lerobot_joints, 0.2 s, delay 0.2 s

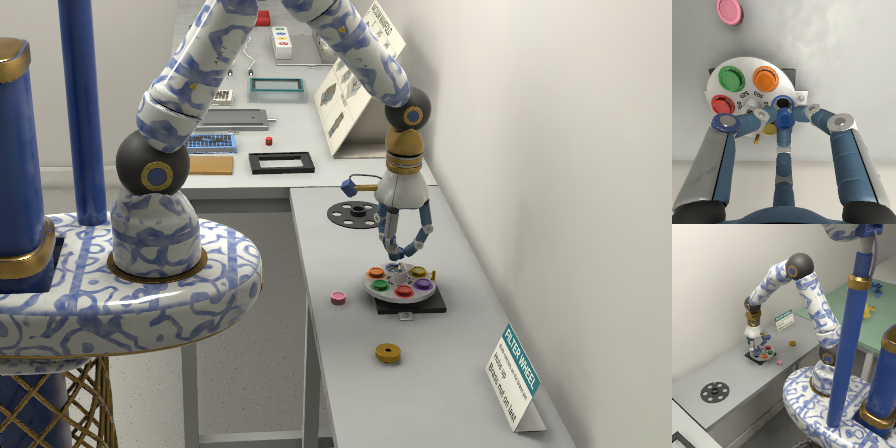R joints -10 23 -5 117 3 41 -57, 462 37 67, 0 0 -100, 49 87 0, 20, tips 0 -17 146, 16 10 146, -16 9 146. Torso joints 543. Base. Camera 161 -1380 817, 12 89 -44, 99 -12 4
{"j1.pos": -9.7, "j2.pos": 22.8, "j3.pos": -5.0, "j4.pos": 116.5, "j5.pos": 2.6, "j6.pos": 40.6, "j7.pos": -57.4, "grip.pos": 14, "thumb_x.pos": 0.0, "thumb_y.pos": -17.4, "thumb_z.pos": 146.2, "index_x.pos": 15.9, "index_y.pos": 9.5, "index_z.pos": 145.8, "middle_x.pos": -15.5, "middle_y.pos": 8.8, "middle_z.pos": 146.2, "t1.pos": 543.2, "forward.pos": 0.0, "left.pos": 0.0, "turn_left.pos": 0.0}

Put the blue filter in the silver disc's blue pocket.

{"j1.pos": -9.6, "j2.pos": 22.7, "j3.pos": -5.1, "j4.pos": 116.9, "j5.pos": 2.4, "j6.pos": 40.5, "j7.pos": -57.5, "grip.pos": 4, "thumb_x.pos": 0.0, "thumb_y.pos": -9.2, "thumb_z.pos": 142.7, "index_x.pos": 6.1, "index_y.pos": 3.9, "index_z.pos": 140.6, "middle_x.pos": -5.8, "middle_y.pos": 3.1, "middle_z.pos": 141.2, "t1.pos": 543.3, "forward.pos": 0.0, "left.pos": 0.0, "turn_left.pos": 0.0}
